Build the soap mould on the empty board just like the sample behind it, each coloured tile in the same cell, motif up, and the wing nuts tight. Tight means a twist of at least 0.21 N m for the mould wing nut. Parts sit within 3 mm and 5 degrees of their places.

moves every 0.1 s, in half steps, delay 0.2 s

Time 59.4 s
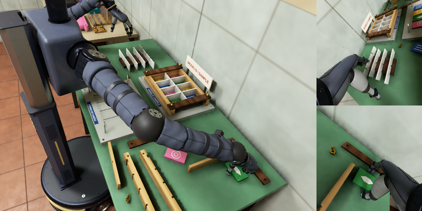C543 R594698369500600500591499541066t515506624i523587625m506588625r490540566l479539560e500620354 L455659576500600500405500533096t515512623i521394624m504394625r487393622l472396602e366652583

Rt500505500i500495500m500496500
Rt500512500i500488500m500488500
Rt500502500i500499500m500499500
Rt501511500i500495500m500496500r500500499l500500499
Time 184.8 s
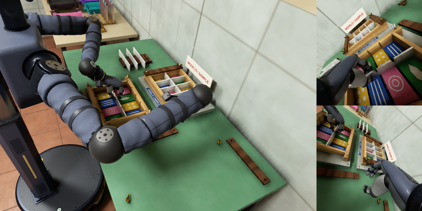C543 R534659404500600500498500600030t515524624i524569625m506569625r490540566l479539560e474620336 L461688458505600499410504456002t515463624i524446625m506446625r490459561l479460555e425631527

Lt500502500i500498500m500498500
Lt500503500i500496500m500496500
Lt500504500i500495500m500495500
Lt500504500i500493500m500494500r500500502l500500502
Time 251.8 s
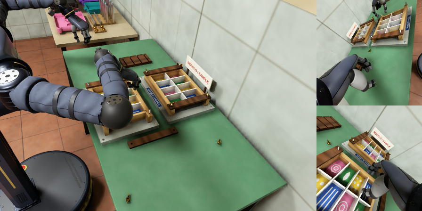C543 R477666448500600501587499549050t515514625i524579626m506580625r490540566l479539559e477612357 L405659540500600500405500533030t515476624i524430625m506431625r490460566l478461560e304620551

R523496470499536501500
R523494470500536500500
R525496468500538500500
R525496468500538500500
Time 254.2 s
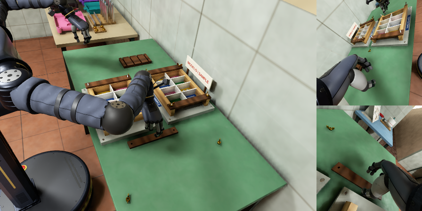C543 R509687409500600499544500410050t515514625i524579626m506580625r490540566l479539559e477618357 L405659540500600501405500533030t515476624i524430625m506431625r490460566l478461560e304620551

hold
hold
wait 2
R499522499
R497542497503500500500
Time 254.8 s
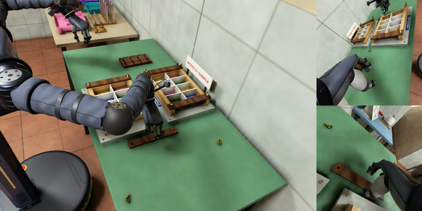C543 R509689408500600499542499409050t515514625i524579626m506580625r490540566l479539559e477619358 L405659540500600501405500533030t515476624i524430625m506431625r490460566l478461560e304620551

R499542499
R501532499
R500524500
R497514500
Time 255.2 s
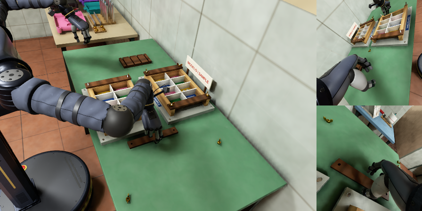C543 R509696408500600501542501409050t515514625i524579626m506580625r490540566l479539559e477622358 L405659540500600501405500533030t515476624i524430625m506431625r490460566l478461560e304620551

R499506501
hold
hold
Rt500505500i499495500m500496500
Rm500495500
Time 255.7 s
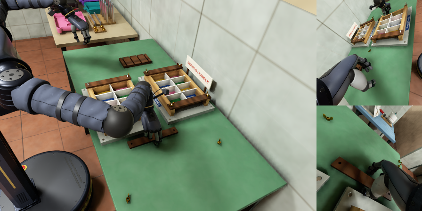C543 R509699408500600500542500409050t515515625i524579626m506580625r490540566l479539559e477623359 L404659540500600501405500533030t515476624i524430625m506431625r490460566l478461560e304620551

Rt500506500
Rt500505500i500494500m500495500
Rt500505500i500494500m500495500
Rt500505499i500494499m500495500
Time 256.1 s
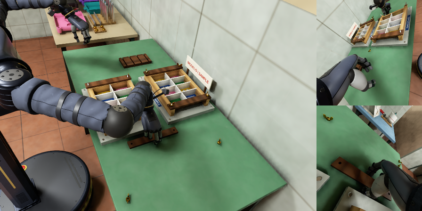C543 R509698408501600500542500409043t515518625i523577626m506575625r490540566l479539559e477623359 L404659540500600500405500533030t515476624i524430625m506431625r490460566l478461560e304620551

R500506500t500506499i500493499m500495500
Rt500505500i500494500m500498500
Rt500499500i500496500m500501500
Rt500503500i500500499m500498500
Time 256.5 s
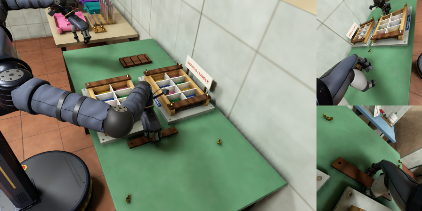C543 R509699408500600501542500409034t515521624i524570625m506570625r490540566l479539559e477623359 L404659540500600500405500533030t515476624i524430625m506431625r490460566l478461560e304620551

Rt501508498i499498499m500496499r500500498l500500499
Rt501513497i499496499m500494498r500500497l500500497
Rt501513497i499495499m500494498r500500497
Ri500494499m500493498r500500497l501501498
Rr500500497l501501498
Rr500500497l501501498
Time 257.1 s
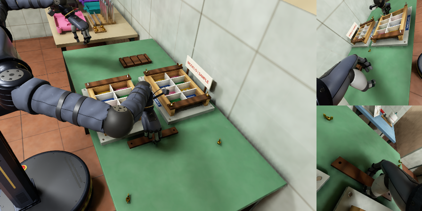C543 R509699408500600501542500409032t515523624i523570625m506570625r490540563l479540556e477623359 L404659540500600500405500533030t515476624i524430625m506431625r490460566l478461560e304620551

hold
R500504500r500501497l500500498
R500498500
R500488500r500501497l500500498e500488497
R500472500e500484497
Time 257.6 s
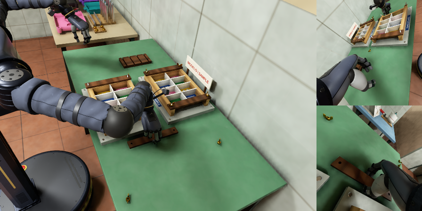C543 R509699408500600501542500409032t515523624i524569625m507569625r490540559l479541554e477623359 L404659540500600501405500533030t515476624i524430625m506431625r490460566l478461560e304620551

R499458501500498500500e498484493
R497442500500494500500r500501499l500501499e498476487
R496432502500488500500
R493428502499476501500
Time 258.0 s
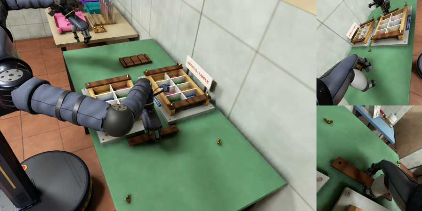C543 R509693408500600501543500410032t515523624i524569625m507569625r490541557l479541552e477621358 L405659540500600500405500533030t515476624i524430625m506431625r490460566l478461560e304620551

R489430503499466501500r499502499
R487436505500464500500
R487442505500464500500
R487456505500464500500
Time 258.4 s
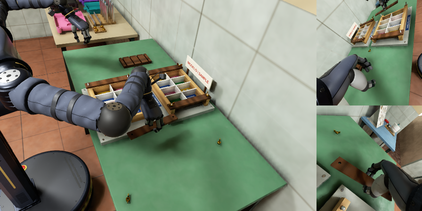C543 R507678409500600500558500418032t515523624i524569625m507569625r490542556l478542551e475615352 L405659540500600500405500533030t515476624i524430625m506431625r490460566l478461560e304620551

R489468503500464500500
R490476504500464500500
R489480506500464500500e485490469
R487484505500464500500
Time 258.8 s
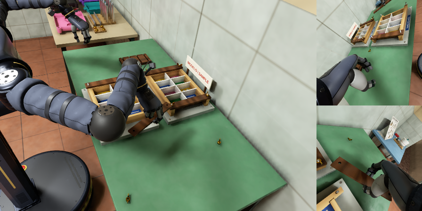C543 R504668410500600500578500437032t515523624i524569625m507569625r490543556l478542551e472612346 L405659540500600500405500533030t515476624i524430625m506431625r490460566l478461560e304620551

R487488505500464500500
R487492505500464500500
R489494503500464500500
R489494503500464500500
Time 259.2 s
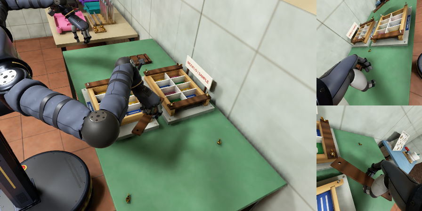C543 R502664411500600500592500462032t515523624i524569625m507569625r490543556l478542551e469611340 L405659540500600500405500533030t515476624i524430625m506431625r490460566l478461560e304620551

R487496505501464501500
R487496505503464500500
R489496503501464499500
R489498503500462500500
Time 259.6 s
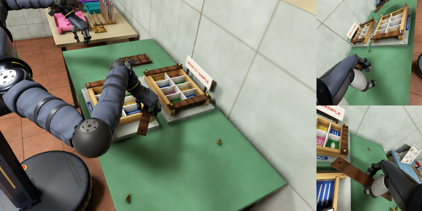C543 R500663411500600499599500485032t515523624i524569625m507569625r490543556l478542551e465613334 L405659540500600500405500533030t515476624i524430625m506431625r490460566l478461560e304620551

R487500505500462500500
R487502505500464500500
R487502505501464501500
R487502505501464501500
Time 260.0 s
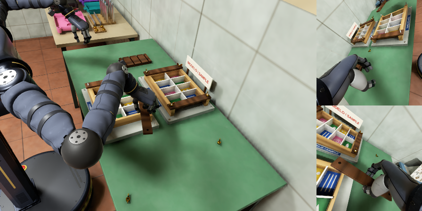C543 R497663413500600500598500518032t515523624i524569625m507569625r490543556l478542551e460615328 L405659540500600500405500533030t515476624i524430625m506431625r490460566l478461560e304620551

R489502503500464500500
R489504503500464500500
R487504505500464500500
R487502505500464500500
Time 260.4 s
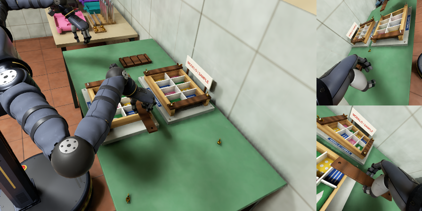C543 R494663414500600500590500545032t515523624i524569625m507569625r490543556l478542551e456616323 L405659540500600500405500533030t515476624i524430625m506431625r490460566l478461560e304620551

R489502503501464501500
R489502503501464501500
R487502505501464499500
R487504505501464499500
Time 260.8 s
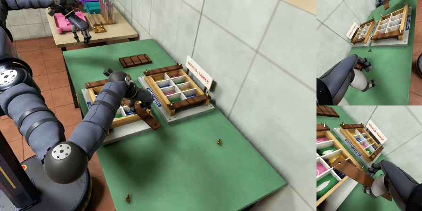C543 R491664415499600499574501568032t515523624i524569625m507569625r490543556l478542551e453618320 L405659540500600500405500533030t515476624i524430625m506431625r490460566l478461560e304620551

R489504503500464500500
R489502503500464500500
R487502505500462500500
R487504505499462501500
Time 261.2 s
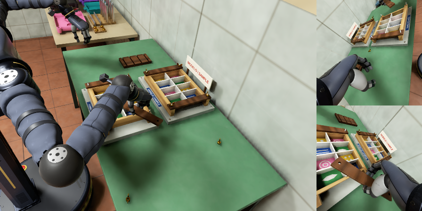C543 R489665416500600500552500585032t515523624i524569625m507569625r490543556l478542551e451618319 L405659540500600501405500533030t515476624i524430625m506431625r490460566l478461560e304620551

R489504506500464500500
R489502506500464500500
R489502503501464501500
R487504505501464501500
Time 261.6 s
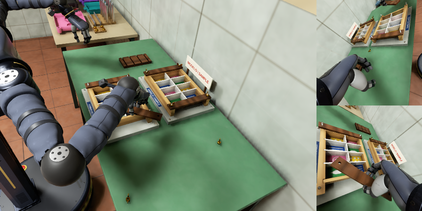C543 R486666417500600500526500597032t515523624i524569625m507569625r490543556l478542551e452618320 L405659540500600501405500533030t515476624i524430625m506431625r490460566l478461560e304620551

R487504505500464500500
R489506503500462500500
R489508503500462500500
R487508505500464500500e519490518 Le499500501
